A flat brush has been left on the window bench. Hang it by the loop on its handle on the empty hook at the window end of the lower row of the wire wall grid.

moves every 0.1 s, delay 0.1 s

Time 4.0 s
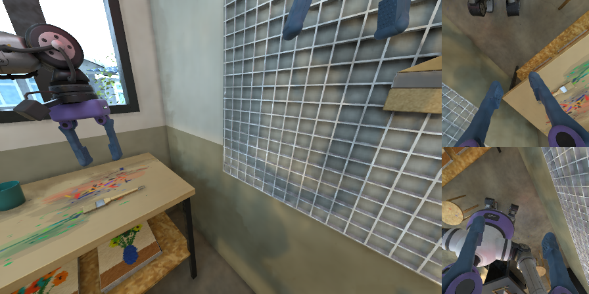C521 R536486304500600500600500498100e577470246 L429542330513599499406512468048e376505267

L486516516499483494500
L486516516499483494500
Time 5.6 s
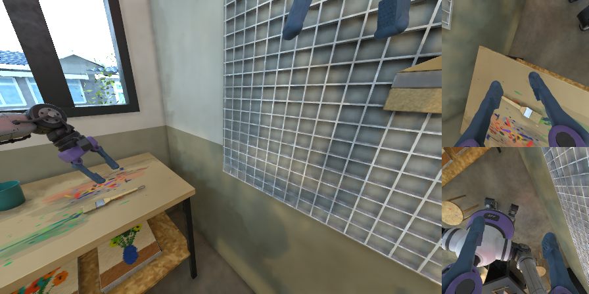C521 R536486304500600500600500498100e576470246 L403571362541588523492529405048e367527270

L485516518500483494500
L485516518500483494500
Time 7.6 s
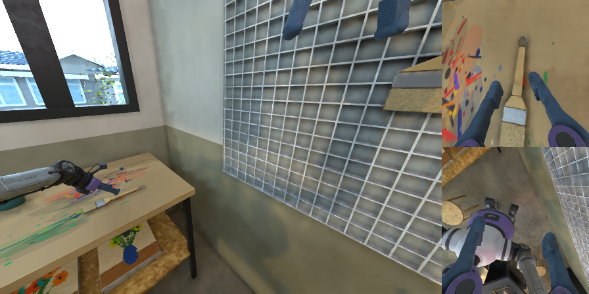C521 R536486304500600500600500498100e577470246 L373613395526577559589504455048e376550288

hold
hold
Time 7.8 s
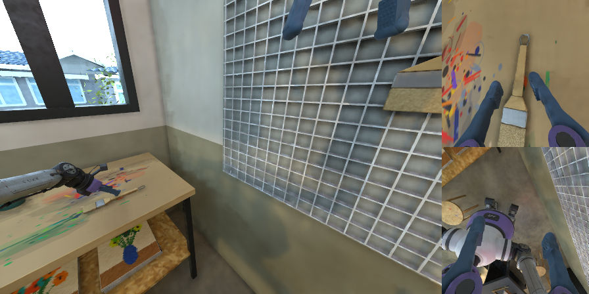C521 R536486304500600500600500498100e576470246 L373614396527577558590503456048e376550288

L502502503
L504506506
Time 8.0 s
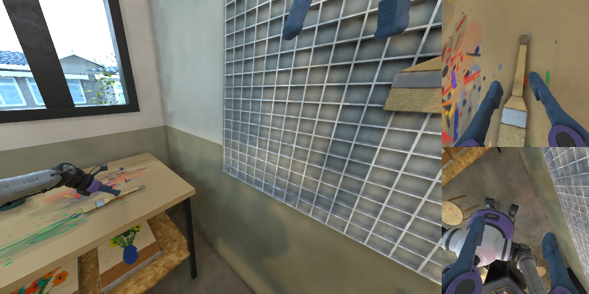C521 R536486304500600500600500498100e577470246 L373614396526577559590503456048e377550289

L507510508501499501500
L507513509
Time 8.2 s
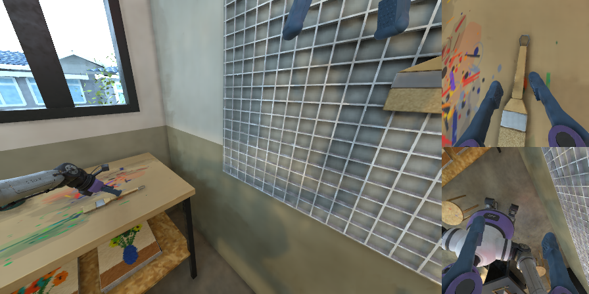C521 R536486304500600500600500498100e576470246 L374615397526577559590503456048e378552290

L505515507
L501514504
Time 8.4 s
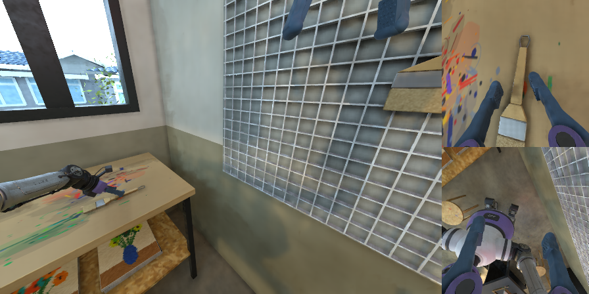C521 R536486304500600500600500498100e576470246 L376619399525576559590504456048e381555292

L500510501
L500506500
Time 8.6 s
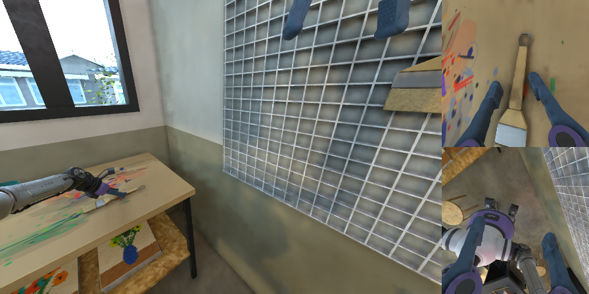C521 R536486304500600500600500498100e576470246 L376622400525576559590504456048e382556293

L500503500
hold
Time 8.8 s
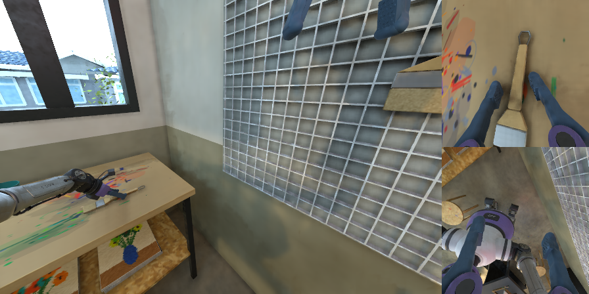C521 R536486304500600500600500498100e576470246 L376622400525576560590504456048e382557293

hold
L500503500500500500460
L500503500500500500460
L500503500500500501460
